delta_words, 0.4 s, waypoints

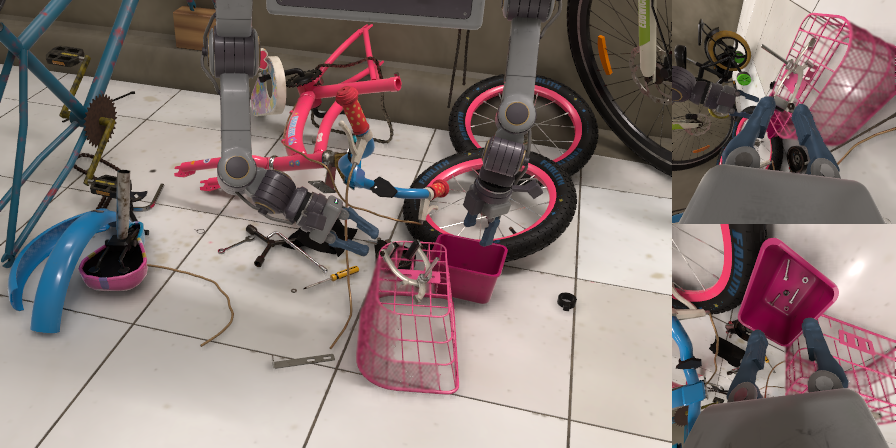R 283 795 1192, -10 98 17, 44 20 -88, 40. L 62 738 1069, 89 42 -18, -45 89 -13, 20. Base. Camera 952, 1 55 83, 100 -2 0

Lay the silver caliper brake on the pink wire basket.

R away 1 L left 31 up 32 away 7 tipaway 0 open 20 B500500500
